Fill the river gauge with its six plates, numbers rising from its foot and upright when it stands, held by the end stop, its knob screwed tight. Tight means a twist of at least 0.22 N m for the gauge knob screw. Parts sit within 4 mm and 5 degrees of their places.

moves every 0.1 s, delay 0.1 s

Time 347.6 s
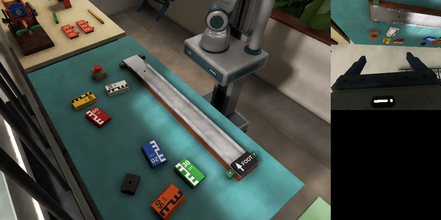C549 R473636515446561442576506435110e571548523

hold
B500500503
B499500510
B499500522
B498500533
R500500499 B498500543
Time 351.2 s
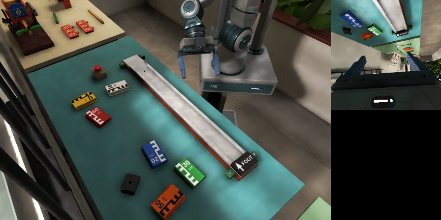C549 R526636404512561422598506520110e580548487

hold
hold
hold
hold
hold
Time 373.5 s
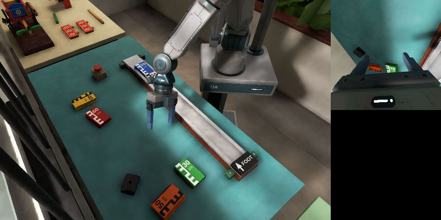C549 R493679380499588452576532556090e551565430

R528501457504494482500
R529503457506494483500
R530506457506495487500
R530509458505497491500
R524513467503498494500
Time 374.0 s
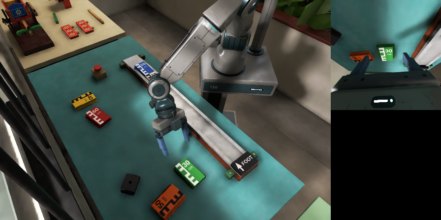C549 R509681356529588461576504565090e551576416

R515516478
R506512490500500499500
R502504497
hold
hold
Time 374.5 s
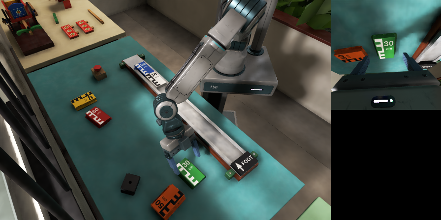C549 R515686348533587464575500566090e551580411

R503510497
R506520493
R506523492
R505518494
R503509497
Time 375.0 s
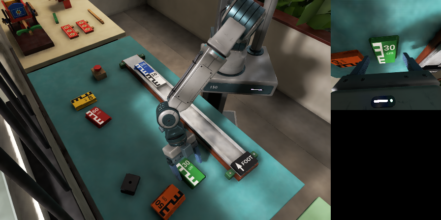C549 R517694345533587463575500566090e550585408

hold
hold
hold
R500500500500500500460
R500500500500500500460
R500500500500500500460
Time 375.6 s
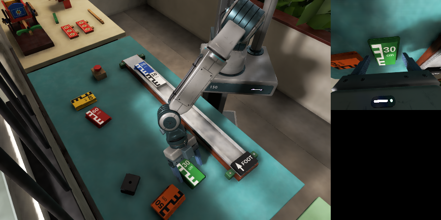C549 R518695345533587463575500566058e550586407

R500500500500500500490
R500494502500500500490e505497501
R499483504500500500490
R495474512
R489469525
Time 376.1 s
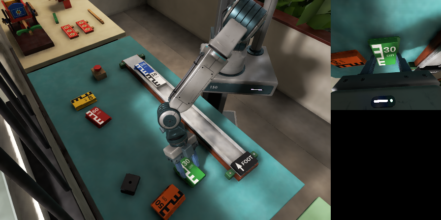C549 R517690346533587463575500566055e552582410

R484472536500500500500
R482480544
R481488547
R479493549500501500500
R479496550
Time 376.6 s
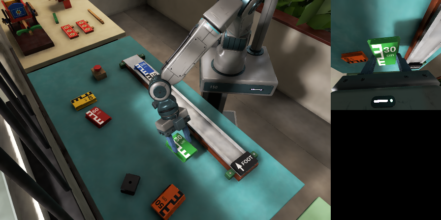C549 R508679368532587463575500566055e548571423

R480498550
R479499549501501500500e488495512
R479500549
R479500549500501500500
R479500549
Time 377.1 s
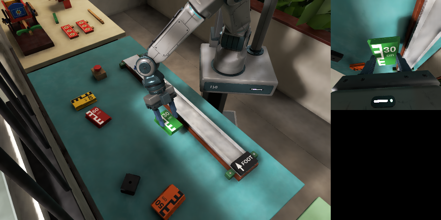C549 R497679395531587463576500565055e541567431

R480500549
R480500549501501500500
R479500549
R479500549500501499500
R479500549
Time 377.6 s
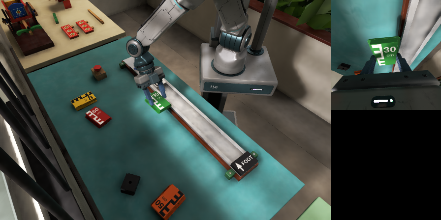C549 R485679422531587462577500563055e530568438

R479500549500501500500
R479500549e478508512
R479500549e477510512
R479500549500501500500e476510515
R479500549e476511517
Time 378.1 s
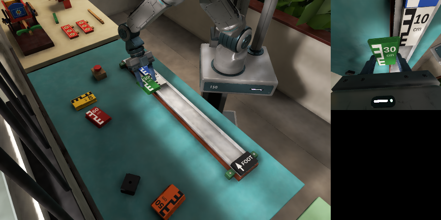C549 R474679449531587462578500562055e517572446

R479500549500501500500e475512519
R479500549e475513520
R479500549500501501500e475514522
R479500549
R479501549500501500500
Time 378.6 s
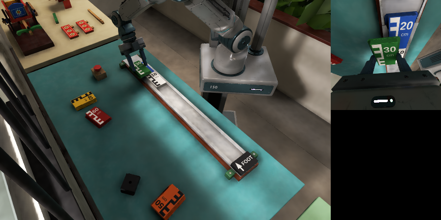C549 R463679476530587461579500561055e504580458

R479502549
R480504549501501500500
R481506547
R484509539
R488513528
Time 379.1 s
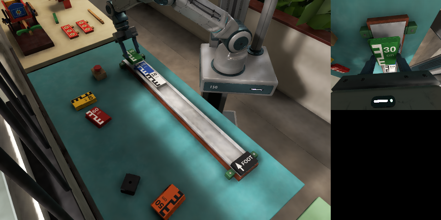C549 R452681502530587461580499560055e492591474

R493511515
R498505506
hold
hold
hold
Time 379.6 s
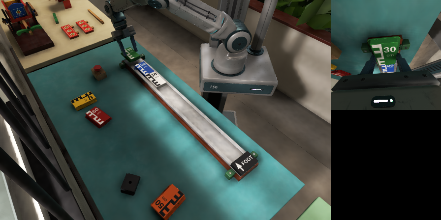C549 R449685508529587461580500560055e490594477

R502505498
R504511496500501499500
R506511493
R507508491
R509504488e503497488
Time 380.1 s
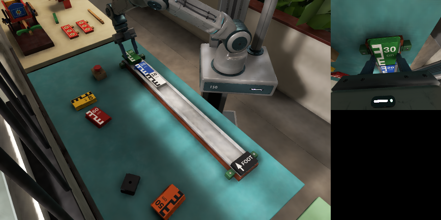C549 R451688506530587461581499559055e490595475

R512502484
R515500479
R519500475
R521500472500500499500
R522499471
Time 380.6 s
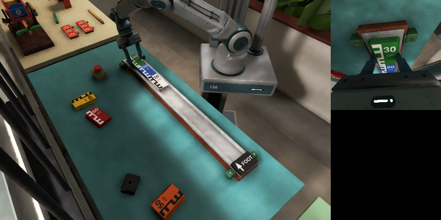C549 R459689495529587461581499559055e495588466

R521499473
R518499476
R514499483
R509499489
R505499495
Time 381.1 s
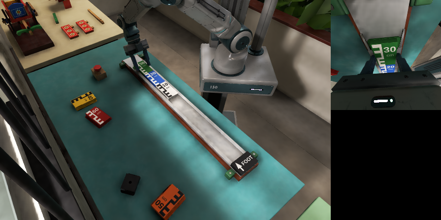C549 R468689483530587461580499559055e501582459

hold
hold
hold
R501500500500500499535
hold
hold
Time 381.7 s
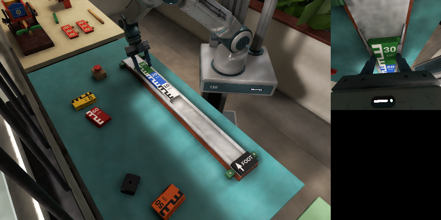C549 R469689482530587462580499560076e502582459

hold
R498494499
R495484497
R485478489500506500500
R472479479500515500500
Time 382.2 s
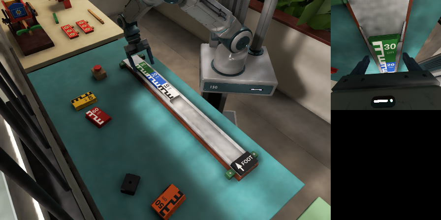C549 R467685481530587461581498559090e504580458

R463484472499523500500e502501490
R460491470499528500500
R459497470499530501500
R458499471499531501500
R458500471499531500500
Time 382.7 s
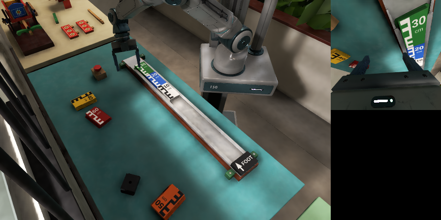C549 R447679466509587451599499516090e504581453

R458500471499531501500
R458500472499532501500
R459500473500532501500
R459501473500531501500
R459502474499531501500e503513475
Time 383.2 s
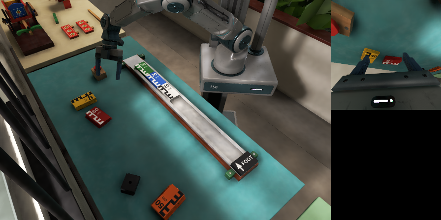C549 R425678451480586453591499459090e505585443

R458504475499530502500
R459509474500527502500
R466514478500520501500
R478518486500510501500
R489515493500504501500
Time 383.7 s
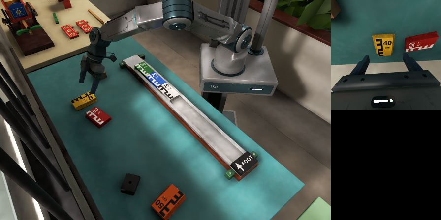C549 R405683437460585466564499423090e503596433

R496507498
hold
hold
R497510498
R493520495
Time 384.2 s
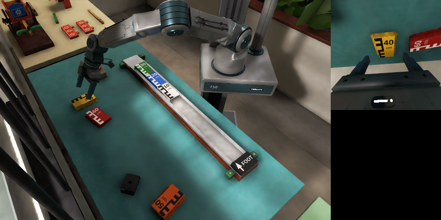C549 R403686436459585467562500422090e502598433

R492522495
R494517496
R498510497
hold
hold
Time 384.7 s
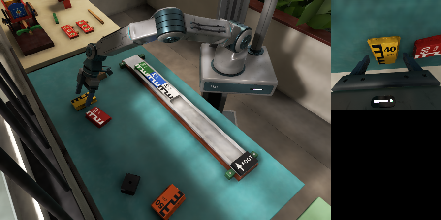C549 R400695434459585467562500422090e499604433

hold
R500500500501500500460
R500500500501500500460
R500500500500500500460
R500500500500500500460
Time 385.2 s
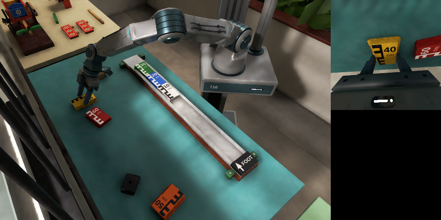C549 R400695434459585467562500422055e499604432

R500500500500500500490
R500500500500500500490
R501493501500500500490
R501481502500499500500e505492499
R506468507500494500500e507483505
R513459516499487500500e506474515
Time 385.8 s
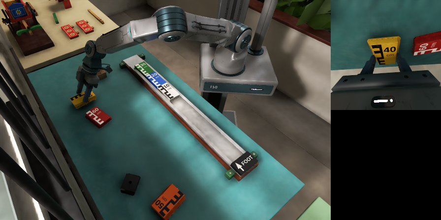C549 R401688435460585466565501424055e501600433

R520461530499480500500
R527472540500472500500
R533485546500468500500
R535493549499467499500
R536498551499467499500
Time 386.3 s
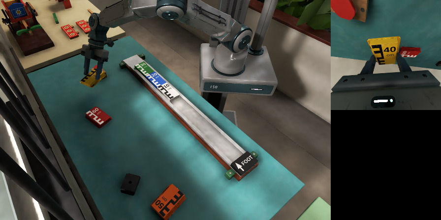C549 R416675456481585451594501465055e499589450

R536500552500467500500e487503533
R536501552500467500500
R536501553500467499500
R536500554500467499500
R536501554500467500500
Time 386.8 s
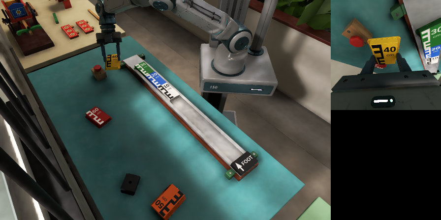C549 R435675485513585449597500525055e493590467

R535506552500470500500
R532513550500475499500e491511520
R525519539500482499500e490513515
R515523523500491500500e492512509
R507519511500497500500
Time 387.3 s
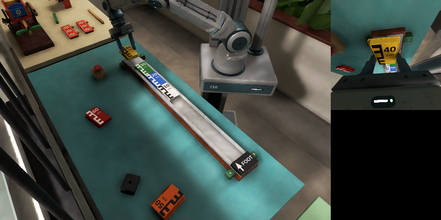C549 R449682507531585457580500559055e489595477

R502509504
hold
hold
R502505497
R503510495501500499500
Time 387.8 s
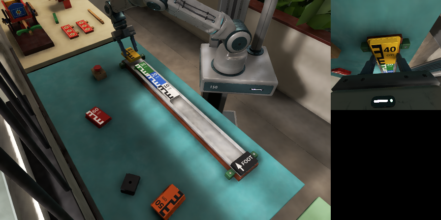C549 R450685508531585458580500560055e488597477

R505511493
R506508492
R509504488
R512501484
R516500479
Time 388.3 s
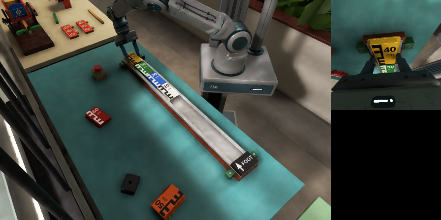C549 R454689502532585459580499560055e490595473

R519500475
R521500472
R522500471
R521500473
R519499476
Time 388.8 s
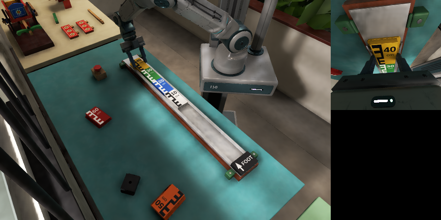C549 R465689488531585459580499560055e497586463

R514499482
R509499489e505497491
R505499495
R502500498
hold
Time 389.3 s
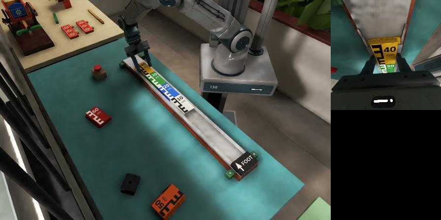C549 R469689482532585458580499560055e500584459

hold
R500500500500500500535
hold
hold
hold
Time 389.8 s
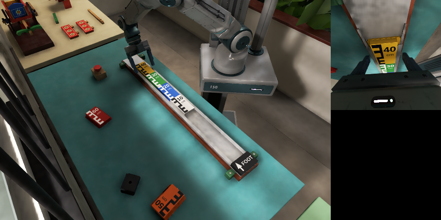C549 R469689482532585458580499560090e500584459

R501494497
R503484490
R506478475499498502500
R509479457496495505500
R512485443494491509500
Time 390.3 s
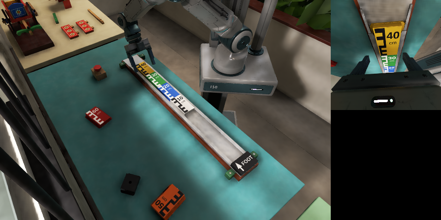C549 R471681471530585457578504562090e508576455

R512491437492487514500
R513495436490485518500
R512498436490483520500e533481491
R512500436492483520500
R512500435494483521500
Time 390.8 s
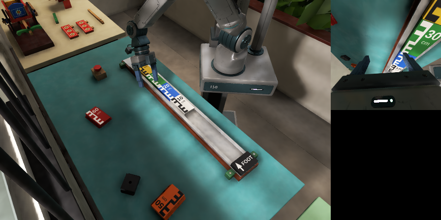C549 R478679436516585450551536578090e527565449

R512499436495483522500
R512499436497483522500
R512500436498483522500
R512501436500482523500
R512500437502482523500
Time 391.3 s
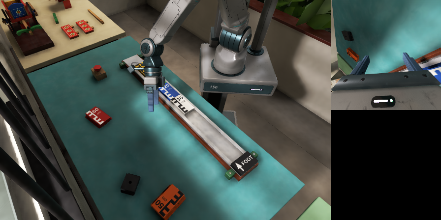C549 R484679401497586448504552585090e540560444

R511500437503483522500
R511500437504483522500
R511500437506483521500
R512500436507483521500e522513467
R511500436509482521500
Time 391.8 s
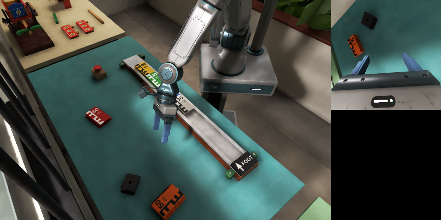C549 R491679366479585453457536583090e550564431

R511501437510483519500
R511502437511484518500
R511504438510486516500
R512507439508489512500
R509512450505494507500e526544464
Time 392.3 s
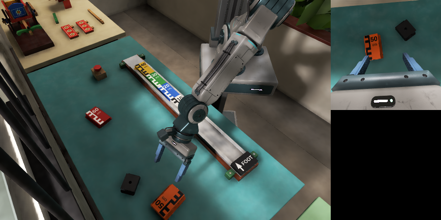C549 R498681332465585461429504570090e572583406

R506517467503497503500e513534475
R503515483e503520487
R500507494
hold
hold
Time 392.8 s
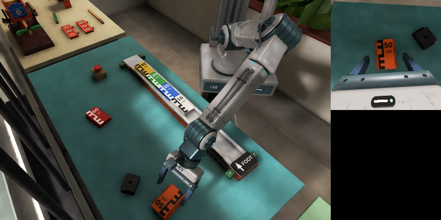C549 R500686323464585462427500568090e575593399

hold
hold
R497510496
R494519493
R493521492
R495516493
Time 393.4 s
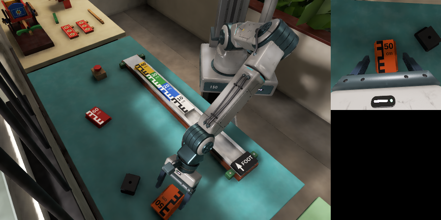C549 R498692320464585462427500568090e573598396

R497509496
hold
hold
hold
hold
R500500500500500500460
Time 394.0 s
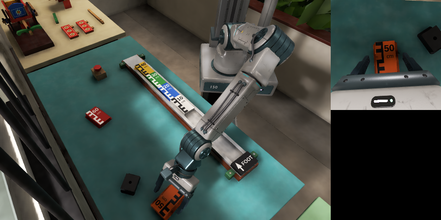C549 R497695319464585462427500568090e571600395

R500500500500500500460
R500500500500500500460
R500500500500500500460
R500498501500500500490
R499489503500500500490
R498477508500500500490
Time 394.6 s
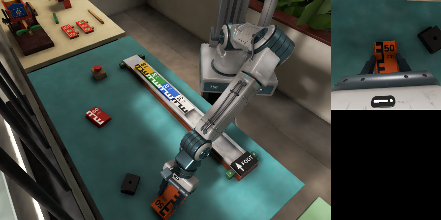C549 R497694320464585462427500568055e572598396

R495470521500502500500
R491470534500505500500
R488477544500508500500
R486485550500510500500e506476518
R485492553500513500500
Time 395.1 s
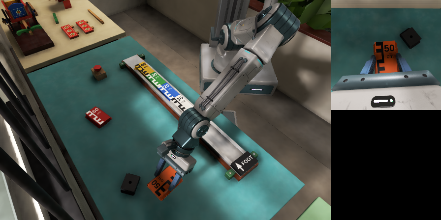C549 R493681336461585465433500574055e574584406

R484495554501516500500
R485498555501517500500
R485499555500517500500
R485500555500517500500
R485500554501517500500
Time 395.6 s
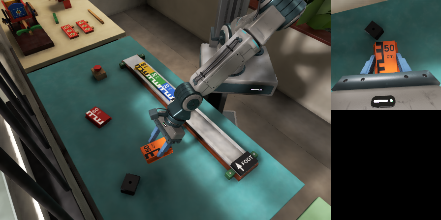C549 R484679365453585477457501590055e576577412

R485500554501517500500
R485500555500517501500e501498502
R485500555500516501500
R486500554501516500500
R486500555501517500500
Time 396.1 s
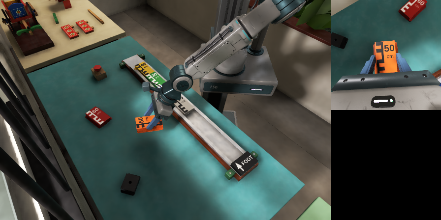C549 R476679395448585493487500599055e574574414

R486500555500517500500
R487500555500517500500
R487500555501516500500
R486500554501516500500e485504496
R487499554500517500500
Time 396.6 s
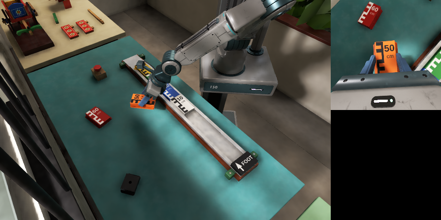C549 R469679425448585510518500598055e567574414

R487499554500517500500
R487500554500516500500
R487500554500516500500
R487500554500517500500
R488500554501517500500e470512497
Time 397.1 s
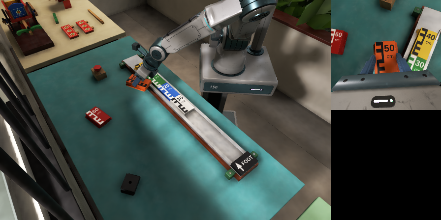C549 R462679455454585525548501588055e553576415

R487499554501516500500e468513498
R487499553500516500500e465513502
R488500554500516500500e463513505
R488501553500514500500
R488502553500512500500
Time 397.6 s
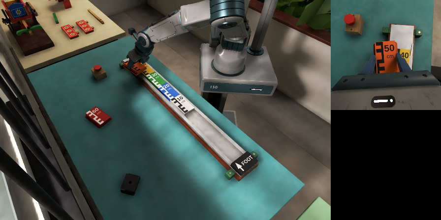C549 R455679484464585538572500570055e533582418

R487505551500509501500
R488508547500506501500
R491511536500503500500
R494512523
R498508510
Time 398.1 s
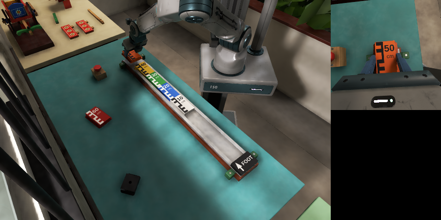C549 R449683508469585542580500560055e516583432

hold
hold
hold
R500504499
R500509497501500500500
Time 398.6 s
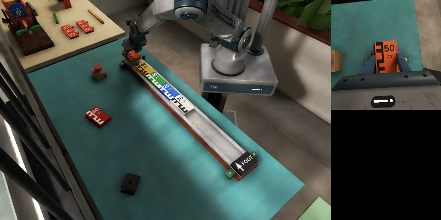C549 R448685510468585542580500560055e515583433

R502510494
R506508491
R510504488e507502489
R512501484e512501485
R516501479e517501482
